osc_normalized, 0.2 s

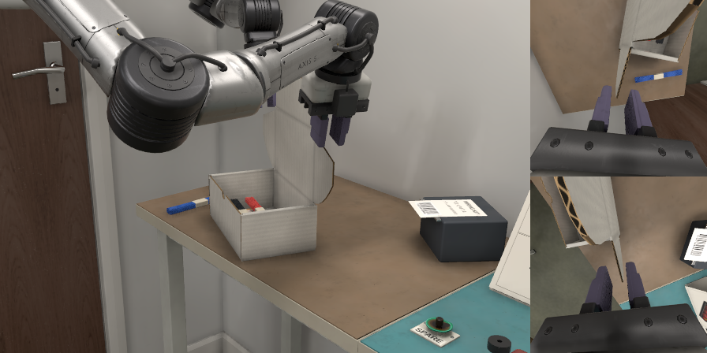R 492 -87 221, -11 24 -97, 91 42 0, 22. L 360 194 211, 9 -19 -98, -90 -43 0, 22. Base. Camera 497 -1054 480, -10 94 -32, 99 11 0

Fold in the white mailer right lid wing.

[0.000, 0.001, -0.003, 0.000, 0.000, 0.000, 0.52, 0.002, -0.002, -0.009, 0.000, 0.000, 0.000, 0.53, 0.000, 0.000, 0.000]
